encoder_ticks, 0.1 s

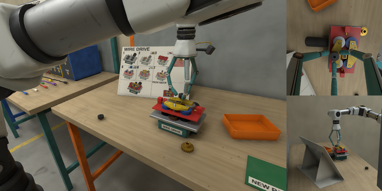R joints -38 113 43 92 -74 86 46, 519 -414 952, 0 0 -100, -88 48 0, 34, tips 0 -23 199, 20 11 200, -21 12 199. Torso joints 268. Base. Camera -4 -593 1205, 74 52 -42, 55 -83 -5
1616,3331,2540,3096,1202,3030,2570,34,0,-23,199,20,11,200,-21,12,199,268,0,0,2048

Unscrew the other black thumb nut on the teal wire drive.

1630,3335,2522,3096,1209,3025,2959,34,0,-23,199,20,11,200,-21,12,199,268,0,0,2048
